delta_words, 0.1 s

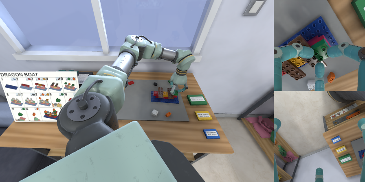R 422 229 -9, 0 100 0, -51 0 86, 142, tips 0 -82 147, 71 41 147, -71 41 147. L 253 535 509, 1 100 -3, 99 -1 -16, 28, tips 0 24 133, 18 -10 132, -19 -10 132. Base. Head 59 46. Camera 611, 0 72 69, 100 0 0

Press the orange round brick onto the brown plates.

R right 0 tipaway 0i500500500 L left 13 up 15 away 3 open 7t500503500i504497501m498498500 B500500500
